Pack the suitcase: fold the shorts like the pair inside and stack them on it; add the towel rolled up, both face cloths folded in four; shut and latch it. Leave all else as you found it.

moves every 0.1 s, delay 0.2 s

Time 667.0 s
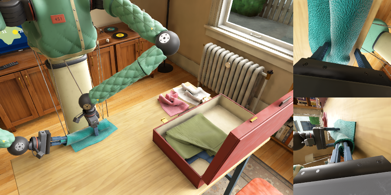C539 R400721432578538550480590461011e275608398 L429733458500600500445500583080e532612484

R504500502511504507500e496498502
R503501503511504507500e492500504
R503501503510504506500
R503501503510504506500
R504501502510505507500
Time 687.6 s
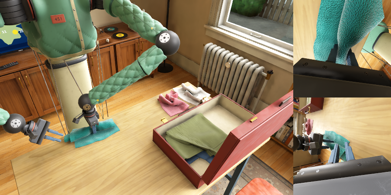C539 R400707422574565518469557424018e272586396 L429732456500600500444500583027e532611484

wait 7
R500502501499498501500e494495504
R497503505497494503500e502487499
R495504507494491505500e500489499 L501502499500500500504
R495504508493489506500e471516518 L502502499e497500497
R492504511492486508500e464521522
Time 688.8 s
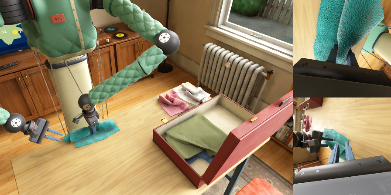C539 R399707423571567519471553420018e275583394 L429732456500600500444500583030e532611484

R488504516492482510500e466521522 L501501499
R486505522492478512500e468522521 L501502499500500500504
R486504524493476511500e471519519
R488504520493479510500e479514514
R492504510493486507500e487509510
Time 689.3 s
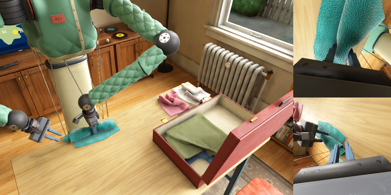C539 R395709427558578522483539410018e268590399 L429732456500600500444500583035e532611484

R496506504494489506500e490508507 L502502499500500501504
R496506505494489506500e491509507
R496506505493489506500e492508506
R495506504493489506500e496503503
R495507504494490506500e502499499 L501501500500500500504
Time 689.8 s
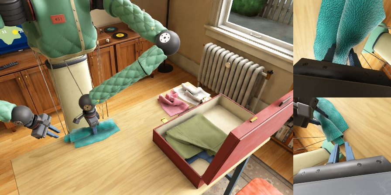C539 R391711431542587524501526403018e267596400 L429732456499600500444500583039e533611484

R496506504494490506500e502498498
R496506503493489506500e500504501 L502502499
R496507503493489506500
R497507503494490506500 L501501499500500500504
R497507502494490506500
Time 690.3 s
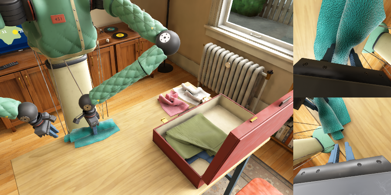C539 R388714434528594520518515403018e271598398 L429732456499600500444500583043e533611484

R497507502493489507500
R497507501493489506500e503505499
R498507501494489506500e502510501 L501502500500500500505
R498508501494490506500e505508499
R498508500493490506500e508505497
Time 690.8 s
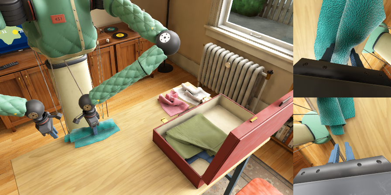C539 R386717435514598512537507407018e278601394 L429732456500600499444500583052e533611484

R498508500493489506500
R499508500494490506500 L502501499501500500507
R499508499495492505500
R500510499496493504500 L501502499500500500513
R501513501
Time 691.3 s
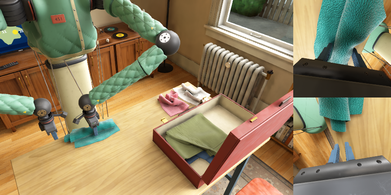C539 R385721435502600502553501415018e286603391 L429732456500600500444500583059e532611484

R502517502499499501500 L501501500500500500512
R503519502 L501501500
R504519501 L501501500500500500506
R503516501
R502511501
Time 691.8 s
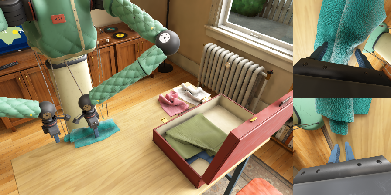C539 R385729436500600500556500417018e292608390 L429732456500600500444500583090e532611484

R502506500
hold
hold
L501502499
L501504499
L500505500
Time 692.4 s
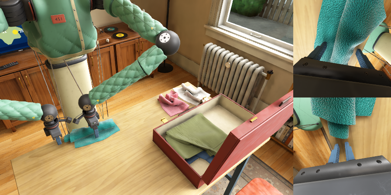C539 R386732436500600500556500417018e293610389 L429732456500600500444500583090e532611484

L500505500
L501504500
hold
hold
hold
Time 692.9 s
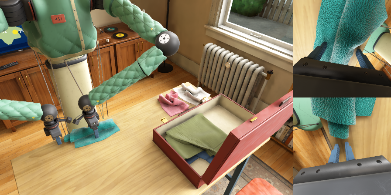C539 R386732436500600500556500417018e293610389 L429733456500600499444501583090e532612484

R502502501
R503502501 L501502500
R505501502e501499500
R507501503
R507502503
R507502503
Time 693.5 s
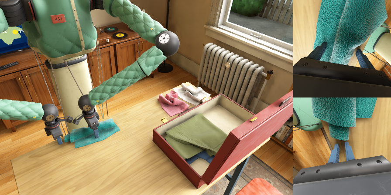C539 R387732437500600500556500417018e295610389 L429733456500600499444501583090e532612484

R507501503
R507501503
R507501503
R507501503
R507501503
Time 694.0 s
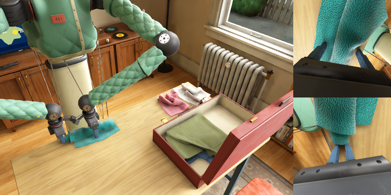C539 R391732439500600500556500417018e299612388 L429733456500600499444501583090e532612484

R507502502500500500497
R507502502
R507501502
R507501503
R507501503
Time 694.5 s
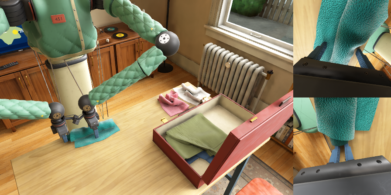C539 R394732440500600500556500417015e302614387 L429733456500600499444501583090e532612484

R506501502
R504501501
R503502501
hold
hold
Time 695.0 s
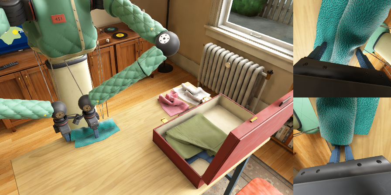C539 R396732441500600500556500417015e304615387 L429733456500600499444501583090e532612484

hold
R497499497500500500503 L501498500501500501503
R495495495500500500515 L502492500501500501505
R497490496500501501500e488489500 L503486500501501501500
R500485498501501501515e491488500 L504481500
R503481500500501500500e491488500 L506480502500501500500
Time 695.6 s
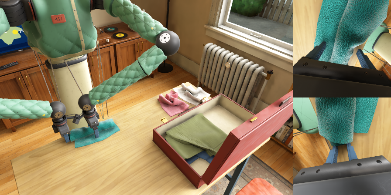C539 R394730440500600500555500417030e302612387 L429730456500600500445500583095e533609484

R505479501500502500515e492489500 L509481503500502500500
R507479503e495490499 L512483504
R508483503500502500510 L513486505500502500500
R511486504500502500500 L513489505500502500500
R513490505500502501510 L514491506501503500500
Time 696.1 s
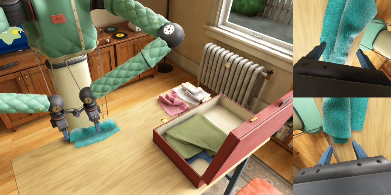C539 R396719441500600500553500415069e301607386 L433719457500600500447500585095e539600487

R515493508500503501500 L515493507501503500500
R518494510500503500510 L516494508500502500500
R521495512500503500500 L517495509500502501500e510486510
R522497512500502500505 L517497508500503501500e510487510
R519499511500502500500 L515499507
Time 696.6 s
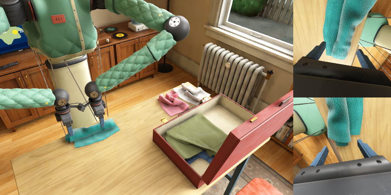C539 R404714445500600500549500413090e310609384 L441714461500600500451500587095e545594493

R514500508 L512501506500501500500
R508500503 L507500503
hold
hold
R497501496500500500497 L496502497
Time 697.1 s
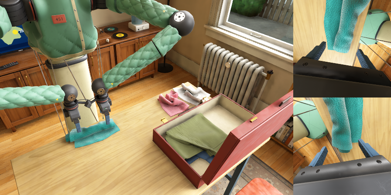C539 R411712449500600500546500411095e317611383 L447713465499600500453499588095e548592497

R494501493e487492500 L491502494501500500497
R490499489501499500500 L485503491
R486497485500499500487 L482504490500499499500
R484497484500499500500 L482506491
R485496485500499500494 L483506491500499500500
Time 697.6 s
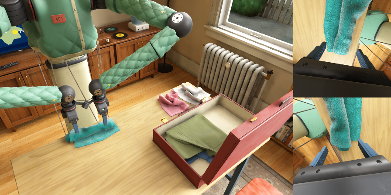C539 R407712446500600500547500412082e310607384 L441713462499600501453499588092e543594491

R487495485500498500500 L486506492
R487494485500498500494 L488507493500499500500e486504486
R487494485 L489509495499498500497
R487493485500499501496 L490510495
R487491485500498501500e474485507 L492513496500499500500
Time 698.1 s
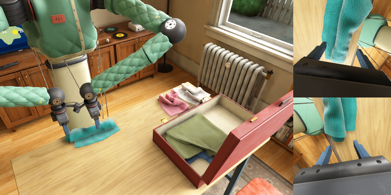C539 R398708438501600500549500413067e297601386 L432716458500600501451499587092e536598485

R488490485500498500496e474483508 L493514496500499500497
R489489485500498500500e473487510 L494517498
R490489485500498500494e473489511 L496519498
R492489486500498501500e474488509 L499522499
R494488486500497500497e477486509 L500521499
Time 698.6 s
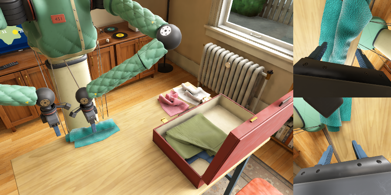C539 R391702430500600500552500415053e285595390 L427723456501600500450500586088e532605482

R496491489e482489508 L501520500
R498493492500499501500e485495507 L501515500500500500497
Re489498505 L501509500
hold
hold
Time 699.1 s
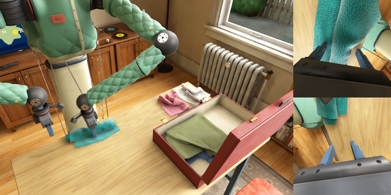C539 R388697424500600500555500417050e280591392 L427732456501600500449500586087e530611482

hold
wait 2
R501501499 L501501500500499501485
L501501500500499501471
hold
L501502499500500501500
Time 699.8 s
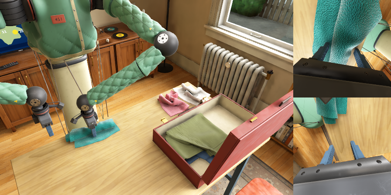C539 R388697424500600500555500417050e280591392 L427732456500600500449500586056e530611482

hold
hold
L502501500500500500490
L502501500500500500490
L501501500500500500497
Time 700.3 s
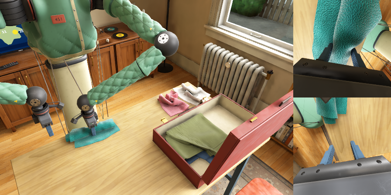C539 R388697424500600500555500417050e280591392 L427732456499600500449500586046e531611483

hold
L501502499
hold
hold
L501501500500500500490
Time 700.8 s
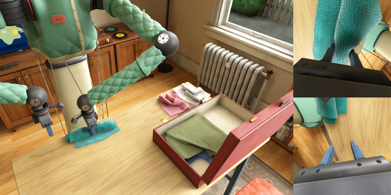C539 R388697424500600500555500417050e280591392 L427732456499600500449500586043e531611483

hold
hold
hold
L501502499500500500490
L501502499500500500490
L502502500500500500496
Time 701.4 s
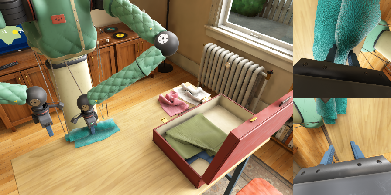C539 R388697424500600500555500417050e280591392 L427732456500600500449500586025e531611482

hold
hold
hold
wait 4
L501497499
L501492499
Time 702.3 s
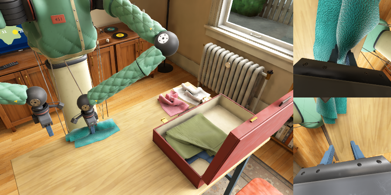C539 R388697424500600500555500417050e280591392 L427732456500600500449500586022e531611483

L502487499
L503483499
L503481498e502482497
L503484498
hold
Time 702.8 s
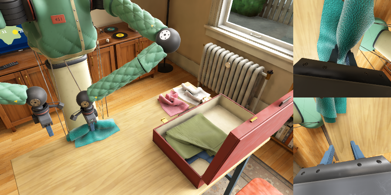C539 R388697424500600500555500417050e280591392 L428724455500600500449500586021e533605483

hold
hold
hold
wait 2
R505503501500500500497 L501502500
R509506503 L501504500
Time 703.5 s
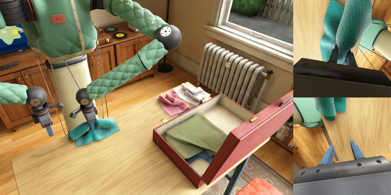C539 R388697424500600500555500417050e280590392 L428722455500600500449500586021e533604483

R513508504 L501506500
R516510505500500500486 L501507500
R516512505 L501507500
R516512505500500500494 L500507500
R515512505 L500507500
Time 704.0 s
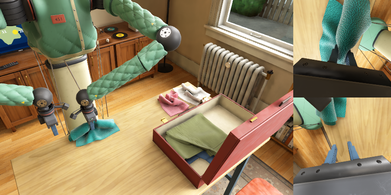C539 R394701426500600500555500417033e289594388 L428724456500600500449500586021e533606483

R515512505500499500493 L501507500
R515513504 L501507500
R514514504500500500494e513505496 L501506500
R514514505 L500506500
R514514504500500500495 L500507500
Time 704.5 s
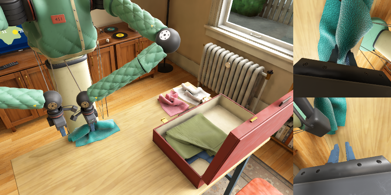C539 R402707429500600500556500417014e300598385 L427727456500600500449500586021e532608483

R513515504 L500507500
R512516503 L501507500
R512516503 L501506499
R512516503500500500492 L500506499
R510514503 L500506500
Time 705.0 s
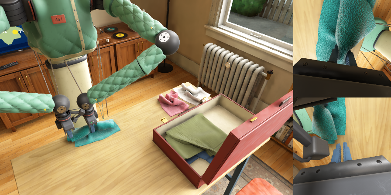C539 R408715431500600500556500417008e309604383 L427730456500600500449500586021e531610483

R507511502 L501505500
R504506500
hold
hold
hold
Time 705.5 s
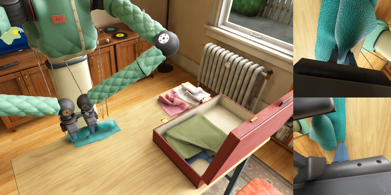C539 R411719432500600500556500417000e312607383 L427732456500600500449500586021e531611483

R501505500
R502509500
R502512501
R501515501e501504501
R501517501
R502516500
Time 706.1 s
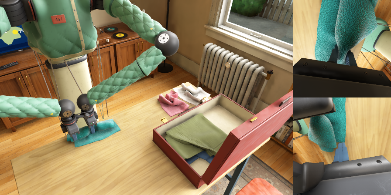C539 R411722432500600500556500417000e314609383 L427732456500600500449500586021e531611483

R501516501
R501516500499500500500
R501513500
R502510501
R502506500
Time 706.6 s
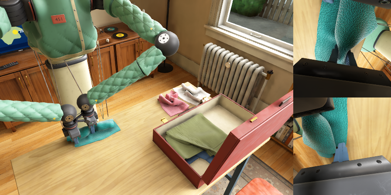C539 R411731433500600500556500417000e316614384 L427732456500600500449500586021e531611483

hold
hold
hold
R501503500
R501504500501501501500
R501504500
